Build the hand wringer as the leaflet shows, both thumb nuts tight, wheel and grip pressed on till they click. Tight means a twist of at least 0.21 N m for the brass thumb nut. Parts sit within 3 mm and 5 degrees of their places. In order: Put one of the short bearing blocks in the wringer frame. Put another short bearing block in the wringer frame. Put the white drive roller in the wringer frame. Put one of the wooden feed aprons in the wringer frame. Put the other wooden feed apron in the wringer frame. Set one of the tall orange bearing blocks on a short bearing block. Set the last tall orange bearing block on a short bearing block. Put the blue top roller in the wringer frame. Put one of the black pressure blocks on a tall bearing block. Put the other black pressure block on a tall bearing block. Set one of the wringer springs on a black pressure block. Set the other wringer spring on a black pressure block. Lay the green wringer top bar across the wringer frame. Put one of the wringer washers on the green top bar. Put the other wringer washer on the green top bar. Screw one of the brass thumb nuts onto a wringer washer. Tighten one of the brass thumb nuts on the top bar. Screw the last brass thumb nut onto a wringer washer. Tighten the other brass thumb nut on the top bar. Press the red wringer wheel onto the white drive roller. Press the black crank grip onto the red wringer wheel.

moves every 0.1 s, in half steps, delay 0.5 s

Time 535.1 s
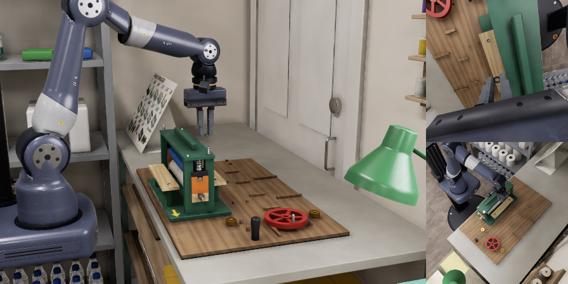C513 R492581609501600500404500470014e423492569

R451500546
R474502525
hold
R500500500502500501500
hold
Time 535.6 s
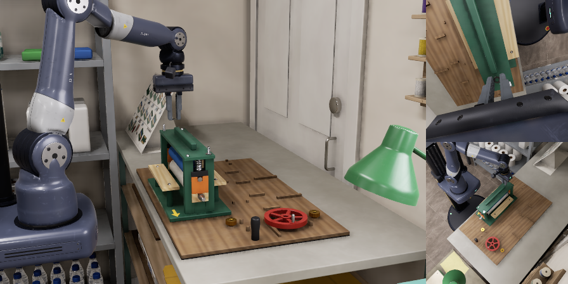C513 R468575631500600500404500470014e413490572

R501502496
R501514496
R501526496
R501524498
R501514498
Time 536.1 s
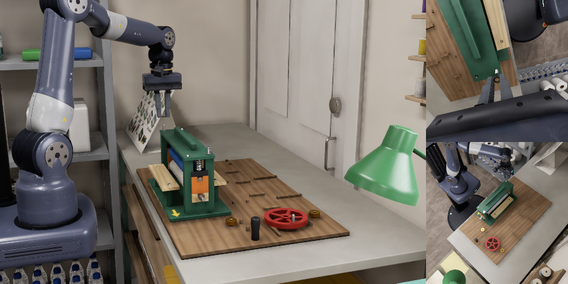C513 R461575638500600500404500470014e411490573

R501510498
R501510498
R499516497
R499522497
R501520498
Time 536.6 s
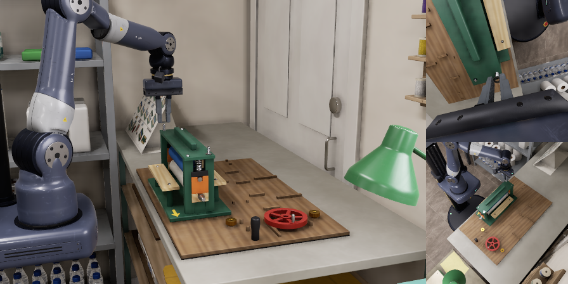C513 R462580637500600500404500471014e412490574

R501512498
R501506498
hold
hold
hold
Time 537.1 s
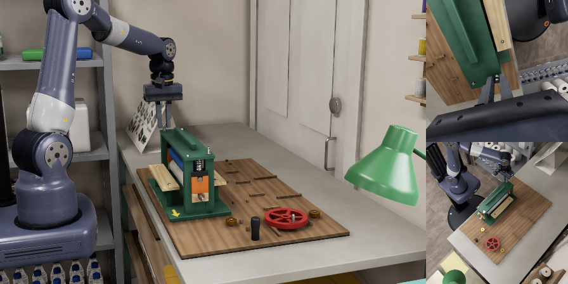C513 R462584637500600500404500470014e413491576

hold
hold
R501500496
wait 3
R501500498501500498508
hold
hold
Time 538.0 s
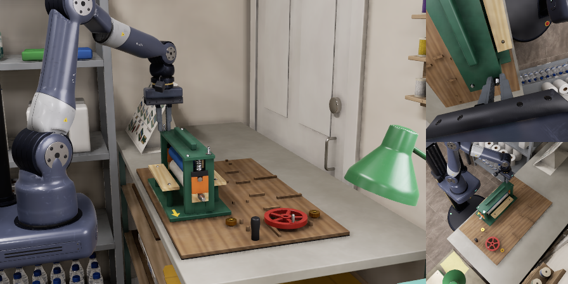C513 R462586637500600500404500470014e414491576

R499500497
R499488497
R499468497
R502442494500500500516
R506420489500496500500
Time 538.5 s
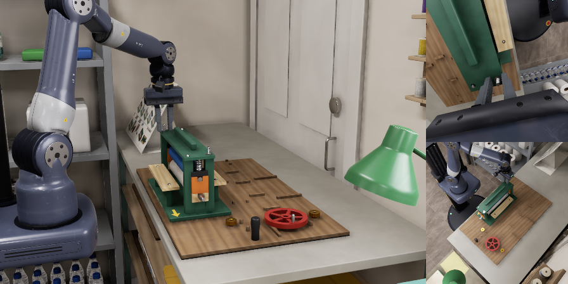C513 R462586637501600501404501471022e414491576

R514412473500484500500
R526408452500468500500
R538416431500454500500
R548432415500446500500
R553452406498442499500
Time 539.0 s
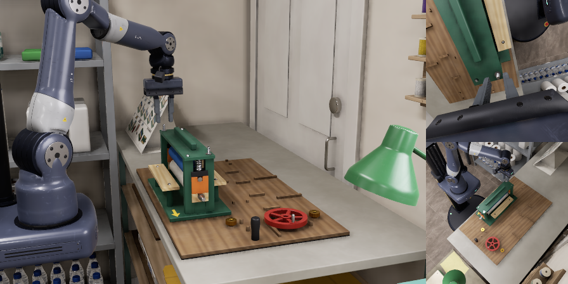C513 R462577637501600501405501470032e412490574

R557470400498440499500
R558486398498440499500
R560498394498438499500
R559514396498438499500
R558528398498440499500
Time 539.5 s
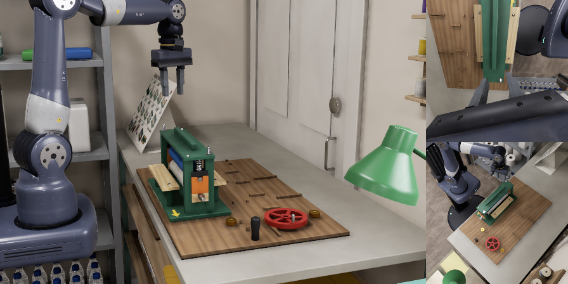C513 R472555620501600501423501436038e408488565

R557542400498442499500
R555552405498444499500
R551564412498448499500
R547576417498450499500
R542588424498452499500
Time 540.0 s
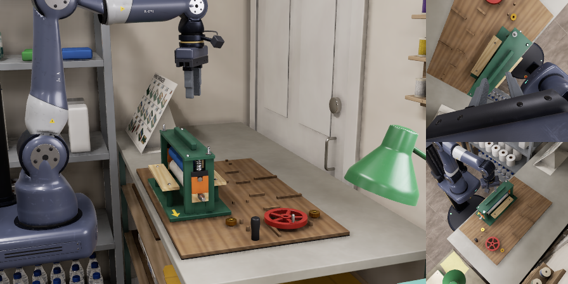C513 R489554592500600501471501404038e409488560

R536594434498458499500
R530602445499464497500
R525610454499468497500
R519612464498476499500
R514616473498482499500
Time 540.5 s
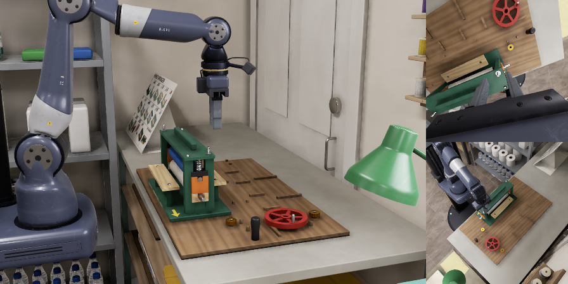C513 R503570568500600501522501402038e420490557

R508612484501488498500
R505600491
R501574496
R498532499498500499500
hold
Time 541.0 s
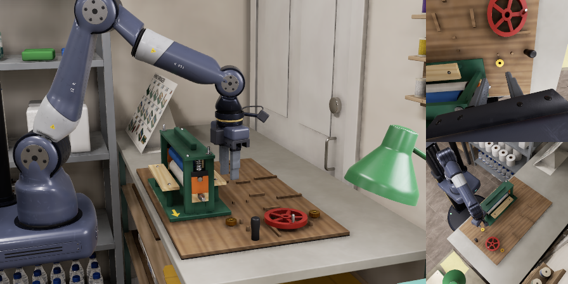C513 R510600555499600501550501413038e436496554

hold
hold
hold
hold
hold
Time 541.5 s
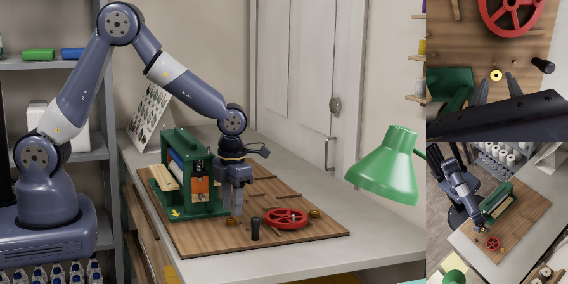C513 R511619553500600500553500415038e448503553

hold
R497520501
R495538502
R497536501
R498526499
R498514499
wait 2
R498498499500500500486
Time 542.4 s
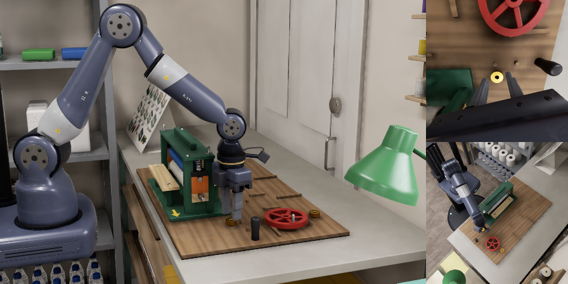C513 R510623553500600500553500415038e450504553

hold
hold
hold
hold
R498498499500500500496
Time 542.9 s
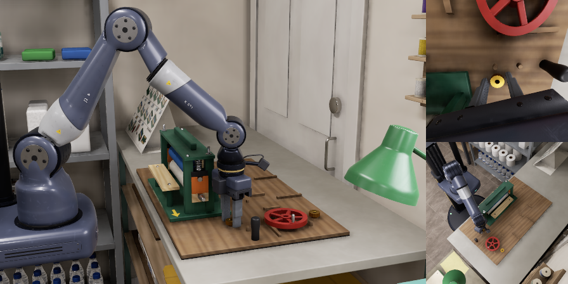C513 R510626554500600500553500415038e452506553

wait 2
R500478500
R500456500
R498436499
R498424499500498500500
R495408502500490500500
R494396506500478500500
R490392509500468500500
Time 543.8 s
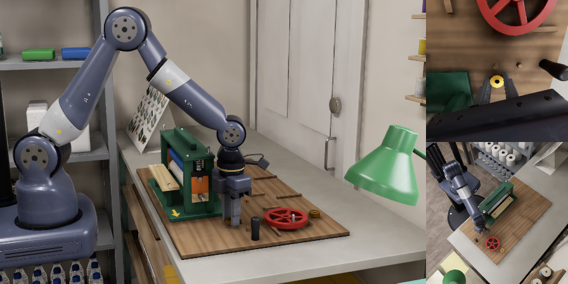C513 R511625554500600500553500415027e451505553

R486390514500458500500
R482392519500448500500
R479398524500438500500
R472406530499424502500
R467418537499414502500
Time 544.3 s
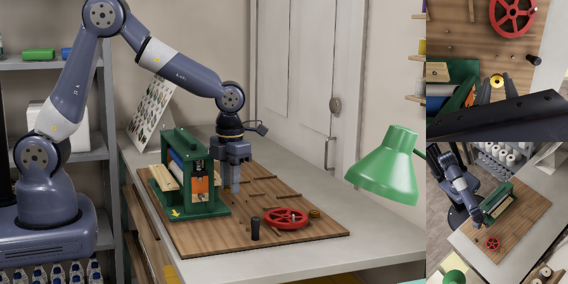C513 R510602554500600500560500420027e438497554

R466448541500408500500
R467480539502410501500
R475518529502438501500
R482540519500466500500
R491530507500486500500
